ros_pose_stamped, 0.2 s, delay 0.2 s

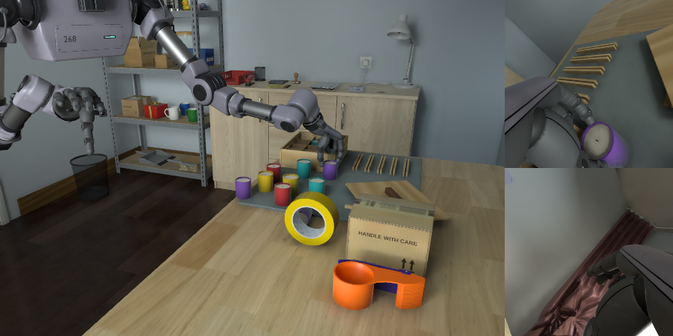R 475 -245 296, 80 -29 -53, 53 -7 84, 96, tips 15 -12 123, 26 105 124, 5 106 125, -16 106 122, -40 102 103. L 615 457 64, 0 0 -100, -33 -95 0, 25, tips 14 -18 124, 23 -73 126, 5 -44 72, -11 -40 64, -27 -38 57. Base. Camera 1226 -632 496, -61 71 -35, 76 65 -2
right_pose: {position: {x: 0.4751, y: -0.2449, z: 0.2955}, orientation: {x: 0.687, y: 0.541, z: 0.256, w: 0.412}}
right_gripper: {position: 0.0960}
right_thumb: {thumb_x: 0.0150, thumb_y: -0.0120, thumb_z: 0.1231}
right_index: {index_x: 0.0259, index_y: 0.1054, index_z: 0.1244}
right_middle: {middle_x: 0.0050, middle_y: 0.1063, middle_z: 0.1253}
right_ring: {ring_x: -0.0161, ring_y: 0.1062, ring_z: 0.1217}
right_little: {little_x: -0.0397, little_y: 0.1020, little_z: 0.1032}
left_pose: {position: {x: 0.6154, y: 0.4573, z: 0.0637}, orientation: {x: 0.986, y: -0.165, z: 0.001, w: 0.001}}
left_gripper: {position: 0.0247}
left_thumb: {thumb_x: 0.0140, thumb_y: -0.0184, thumb_z: 0.1241}
left_index: {index_x: 0.0228, index_y: -0.0726, index_z: 0.1255}
left_middle: {middle_x: 0.0050, middle_y: -0.0435, middle_z: 0.0717}
left_ring: {ring_x: -0.0114, ring_y: -0.0405, ring_z: 0.0637}
left_little: {little_x: -0.0271, little_y: -0.0377, little_z: 0.0571}
base: {forward: 0.0000, left: 0.0000, turn_left: 0.000}

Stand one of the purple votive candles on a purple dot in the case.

right_pose: {position: {x: 0.4752, y: -0.2448, z: 0.2955}, orientation: {x: 0.687, y: 0.541, z: 0.256, w: 0.412}}
left_pose: {position: {x: 0.6140, y: 0.4592, z: 0.1090}, orientation: {x: 0.986, y: -0.165, z: 0.001, w: 0.001}}
left_gripper: {position: 0.0097}
left_thumb: {thumb_x: 0.0162, thumb_y: -0.0380, thumb_z: 0.1200}
left_index: {index_x: 0.0208, index_y: -0.0537, index_z: 0.1205}
left_middle: {middle_x: 0.0050, middle_y: -0.0436, middle_z: 0.0670}
left_ring: {ring_x: -0.0114, ring_y: -0.0405, ring_z: 0.0595}
left_little: {little_x: -0.0271, little_y: -0.0377, little_z: 0.0540}
